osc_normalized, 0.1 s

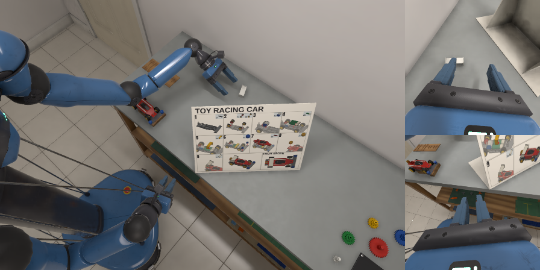R 399 -24 99, 41 71 -58, 87 -50 0, 20. L 706 361 79, 60 -56 -56, -68 -73 0, 72. Base. Camera 494 -288 1002, 6 43 -90, 99 -17 -2

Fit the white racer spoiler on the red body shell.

[0.000, 0.000, 0.000, 0.000, 0.000, 0.000, 0.56, 0.088, 0.016, -0.026, -0.004, 0.003, 0.077, -0.52, 0.000, 0.000, 0.000]
